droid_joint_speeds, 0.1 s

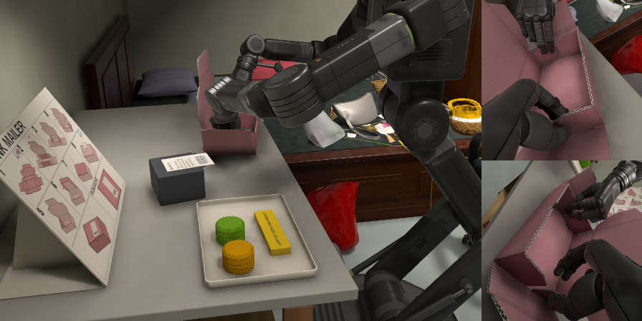R joints 17 48 -18 100 79 -68 -77, 449 -274 863, 37 -1 -93, 7 100 1, 26, tips 15 26 124, 23 67 126, 6 68 125, -10 41 66, -21 40 59. L joints 64 20 -87 80 93 -42 -26, 431 -63 837, -15 -13 -98, -24 97 -9, 0, tips 14 -38 124, 24 -50 125, 6 -54 125, -10 -43 55, -22 -42 51. Torso joints 341. Base. Camera 354 1215 1333, 5 -92 -40, -100 -4 -3

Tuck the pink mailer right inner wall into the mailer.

[0.12, 0.18, 0.09, 0.18, 0.22, -0.28, 0.34, 0.67, -0.002, -0.041, 0.000, 0.000, 0.035, 0.000, 0.000, 0.039, 0.000, 0.000, 0.000, 0.000, 0.000, 0.000, 0.000, 0.00, 0.00, 0.00, 0.00, 0.00, 0.00, 0.00, 1.00, 0.000, 0.000, 0.000, 0.000, 0.000, 0.000, 0.000, 0.000, 0.000, 0.000, 0.000, 0.000, 0.000, 0.000, 0.000, 0.000, 0.000, 0.000, 0.00]
